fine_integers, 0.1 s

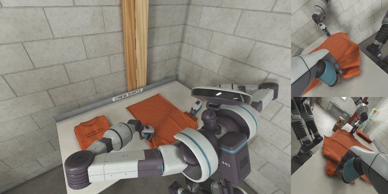R 449 -392 36, 1 0 -100, 0 100 0, 0, tips 20 56 149, 31 66 153, 6 64 151. L 460 165 36, 1 0 -100, 0 100 0, 0, tips 20 -53 151, 29 -66 154, 6 -67 153. Base. Camera -85 572 1004, 66 -44 -61, -54 -84 2
44946,-39208,3618,31,31317,2,0,2046,5591,14947,3060,6611,15331,597,6449,15149,46037,16481,3650,15,31335,-50,0,1974,-5255,15091,2877,-6643,15367,565,-6694,15280,0,0,0

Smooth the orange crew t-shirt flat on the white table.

45513,-40338,3918,17,31329,-2,0,2424,6962,14361,2894,5480,14884,587,6352,15120,46512,17361,3950,13,31348,-39,0,2427,-7023,14385,2904,-5358,14861,636,-6247,15054,15,-1,0
